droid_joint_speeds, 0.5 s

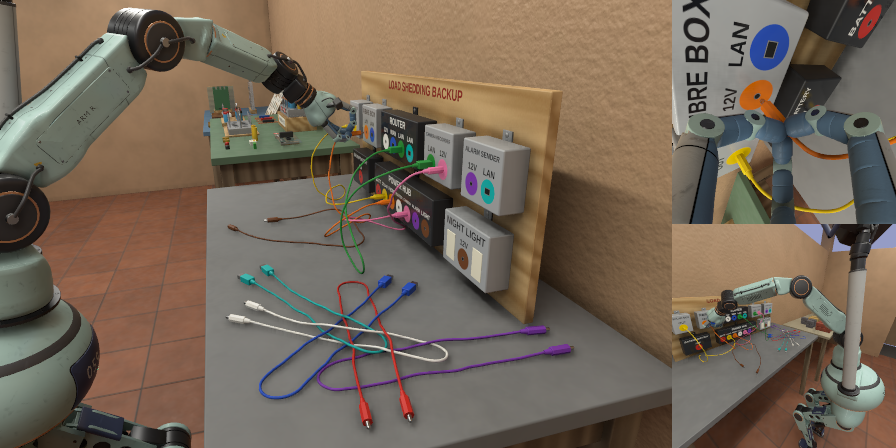R joints -39 36 64 -50 34 -105, 653 409 209, 74 13 -66, -67 17 -72, 2, tips 0 -6 130, 9 4 133, -9 4 133. Torso joints 171. Base. Camera 315 -790 424, 22 91 -35, 97 -25 -4

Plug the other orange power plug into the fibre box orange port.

[0.03, 0.07, -0.14, 0.11, 0.03, -0.13, 1.00, 0.000, 0.000, 0.000, 0.000, 0.000, 0.000, 0.000, 0.000, 0.000, 0.000, 0.000, 0.000, 0.000]
